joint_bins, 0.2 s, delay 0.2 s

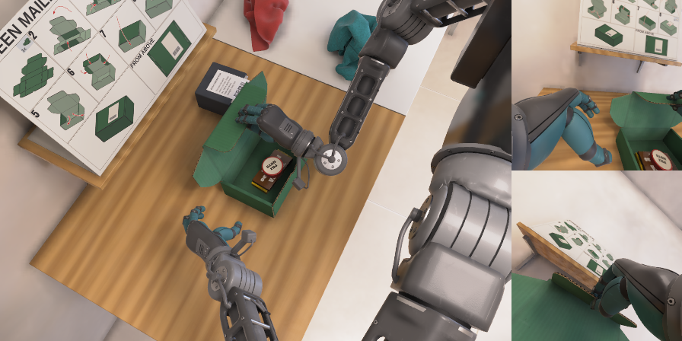R joints 40 13 -104 86 -60 -97 111, 482 27 229, 90 -5 -43, 43 -2 90, 0, tips 13 39 124, 21 52 125, 6 52 124, -11 43 56. L joints 2 77 -47 117 1 -10 115, 418 256 200, 10 -66 -74, -99 -16 1, 72, tips 15 -3 124, 24 -90 125, 7 -90 125, -10 -40 66. Torso joints 554. Base. Camera 161 483 1138, 23 -36 -91, -88 -47 -4

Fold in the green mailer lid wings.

128 132 131 143 136 128 118 0 128 128 128 128 128 128 128 128 128 128 128 128 128 128 128 128 128 128 128 190 128 128 128 128 128 128 128 128 128 128 128 128 128 128 128 128
